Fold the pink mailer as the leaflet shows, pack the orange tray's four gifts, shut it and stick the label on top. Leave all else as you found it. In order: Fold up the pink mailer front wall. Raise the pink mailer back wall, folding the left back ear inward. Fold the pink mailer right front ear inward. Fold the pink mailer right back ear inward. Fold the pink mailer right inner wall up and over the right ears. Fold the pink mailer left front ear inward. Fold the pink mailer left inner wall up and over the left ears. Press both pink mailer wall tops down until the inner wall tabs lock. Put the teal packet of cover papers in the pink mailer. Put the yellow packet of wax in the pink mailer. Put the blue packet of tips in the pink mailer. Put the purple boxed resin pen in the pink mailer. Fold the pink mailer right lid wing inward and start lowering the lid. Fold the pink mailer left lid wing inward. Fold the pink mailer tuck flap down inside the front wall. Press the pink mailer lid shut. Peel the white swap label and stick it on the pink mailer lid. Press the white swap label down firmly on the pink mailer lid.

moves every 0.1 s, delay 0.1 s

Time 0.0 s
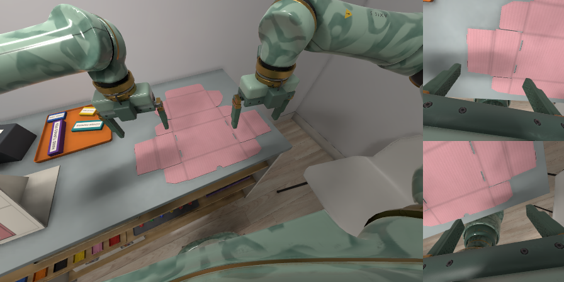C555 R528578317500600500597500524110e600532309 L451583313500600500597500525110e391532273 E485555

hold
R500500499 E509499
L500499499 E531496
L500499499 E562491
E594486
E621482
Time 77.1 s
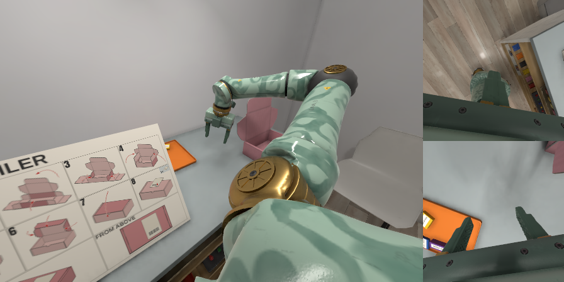C530 R497584391488598513593516466076e564520344 L418574190483598505503495600000e429533117 E427531

R452508517503490497500e462521532
R452508517504489497500e459526530
R452509517504487496500e458534527
R453510518504486496500e455555525
R458511519504488497500e452575519 Le501501500
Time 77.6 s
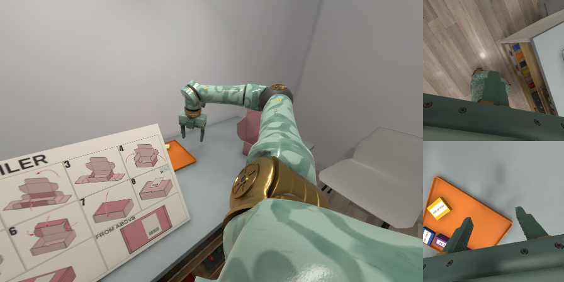C530 R471590400492598516599510489076e540539360 L418574190483598505503495600000e429533117 E427531

R462511517503490498500e450567509
R457508515503489498500e443537504
R454509516504488496500e441515500
R451509517504486496500e440502497
R451510517504486496500e442494492
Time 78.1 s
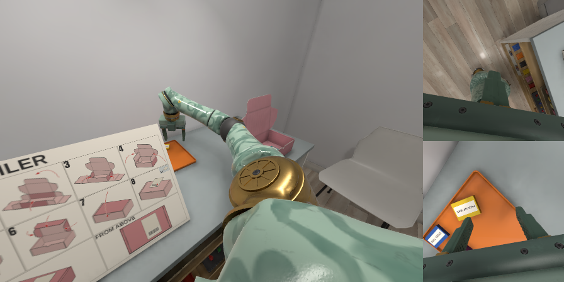C530 R446596408495598518599503512076e510558361 L418574190484598505503495600000e429533117 E427531

R465506513504490497500e457491492
R485500506503495499500
R498498503
hold
hold
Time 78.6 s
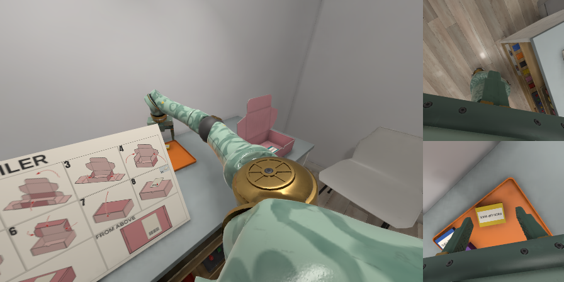C530 R437598412495598521598500521076e498556359 L417574190483598505503495600000e429533117 E427531

hold
hold
R502499500
hold
R501499500
hold
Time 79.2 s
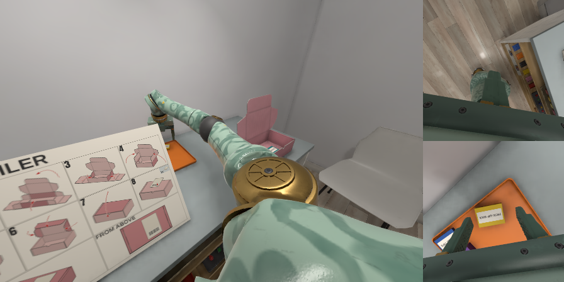C530 R437598412495597522598500521076e499556359 L417574190484599505503495600000e429533117 E427531

hold
R497510496
R495520493e501506500
R496520495e501505500
R499515499500501500497e501503500
R500513499e501503500
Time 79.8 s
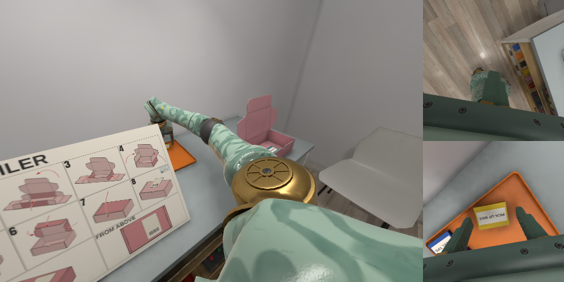C530 R436606410496597522598500521073e499558359 L417574190484598505503495600000e429533117 E427531

R501511500e501503500
R501506500
hold
hold
R500500500
R500500500500500500484
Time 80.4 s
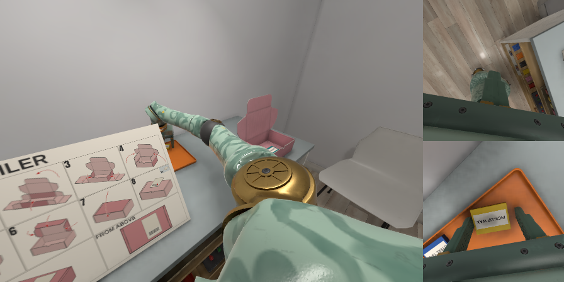C530 R436609410495597522598500520073e499559359 L417574190484599505503495600000e429533117 E427531

hold
hold
hold
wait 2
R502484499
R506469498500501500500e509481504
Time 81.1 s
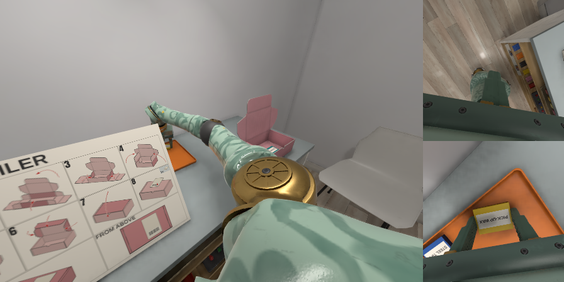C530 R436607410496597522598500520059e500558359 L418574190484599505503495600000e429533116 E427531

R519469493499504500500e523481507
R532479488498508500500
R541486484497510501500
R547489482497512501500
R549489481497513500500
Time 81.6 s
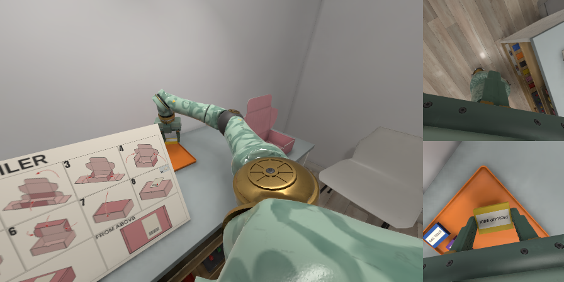C530 R453596403497598520600502505059e520551363 L417574190484599505503495600000e429533117 E427531

R549489481496512500500
R549490481496512500500
R549490482497512500500
R549490482498511501500
R549491483498510501500
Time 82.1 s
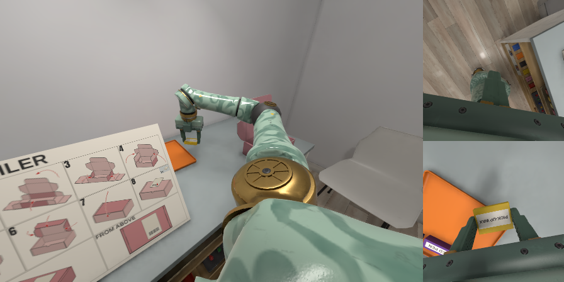C530 R480590394500599515598503483059e547543358 L417574190484599505503495600000e429533117 E427531

R550492485498510500500e544488479
R550492486498509500500e543493476
R550493486499508501500
R550493486499508501500
R550493487499508500500e537494467
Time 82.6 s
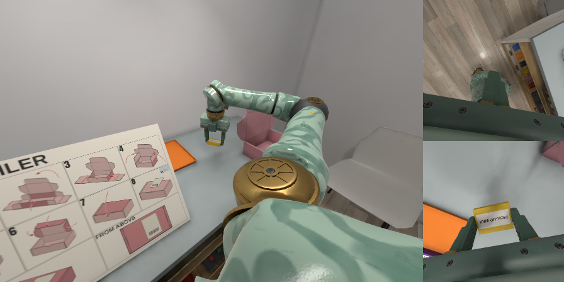C530 R507586386500599513594504467059e570537344 L417574190484599505503495600000e429533117 E427531

R550493487500508500500e535498465
R550494488500508500500e531497464
R550494491500509500500e527496464
R549495496500509500500e521496468
R547497502500509499500e516496473
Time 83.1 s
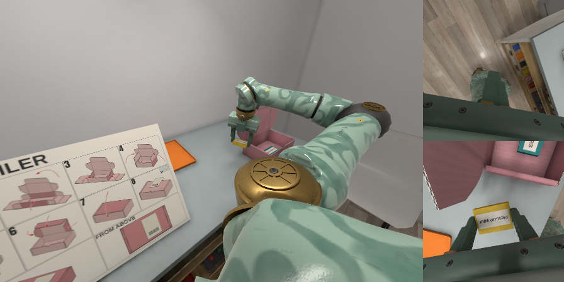C530 R534584381501599513587505452059e587536325 L417574190484599505503495600000e429533117 E427531

R546499510500510498500e509496482
R545501517501511497500e505496489
R544502524502512497500e501497497
R543503528502512496500e497497504
R543504530501512496500e495498509
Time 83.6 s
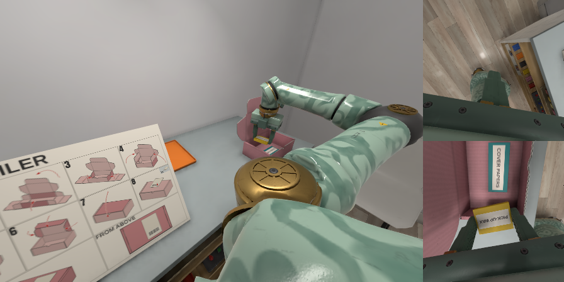C530 R559584391508599514576503435059e589535320 L417574190484598505503495600000e429533117 E427531

R542504531502512496500e494500511
R543504531502512496500e492501515
R540503529502511496500e490501517
R524502518502507497500
R507500506
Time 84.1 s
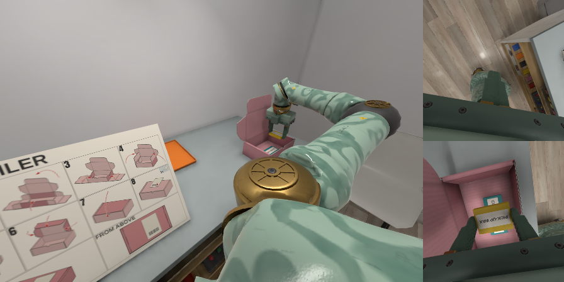C530 R579587405517598513561500421059e585535326 L417574190484598505503495600000e429533116 E427531

hold
R500499501
hold
R500502500
R500512500
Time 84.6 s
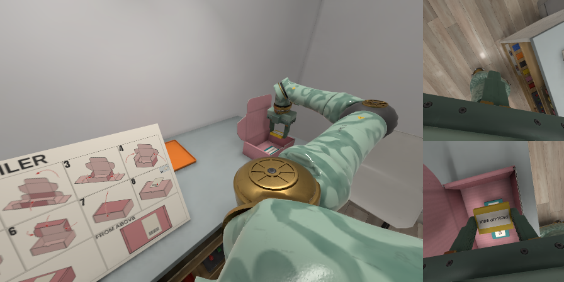C530 R579587405518597514561500421059e585535327 L417574190484598505503495600000e429533117 E427531

R500524500
R500531500
R500532500e502520501
R500527500
R500521500
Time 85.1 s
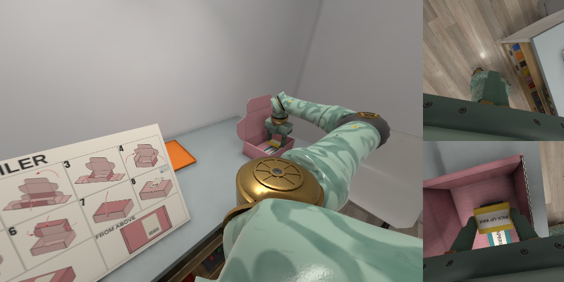C530 R579602405518597514561500421059e586544327 L417574190484598505503495600000e429533117 E427531

R501514499
R501508500
R500503500
R500501500500500500513
hold
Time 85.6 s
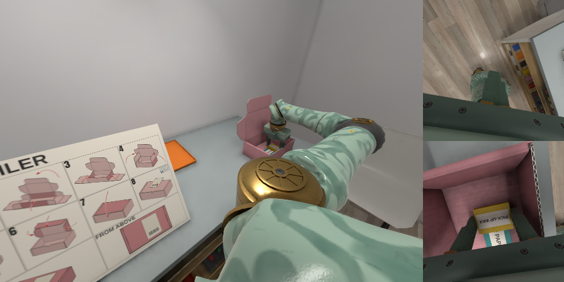C530 R579607405518597514561500421061e586546327 L417574190484598505503495600000e429533117 E427531

hold
hold
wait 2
R500477499e500490499
R499455499e500478497
R495452496500499501500e499474498
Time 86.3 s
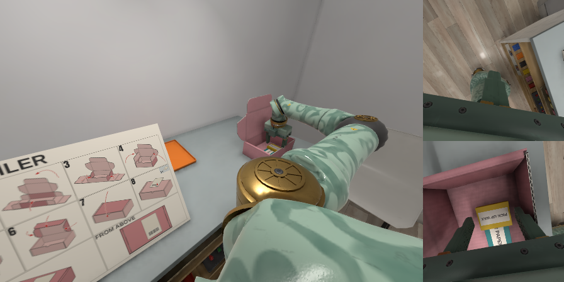C530 R579597405518597514561500421072e586541327 L417574190483598505503495600000e429533117 E427531

R489459493500497502500e500478495
R477471487500493503500e504488490
R465483480501489505500
R459491475501486506500
R455494473501485506500
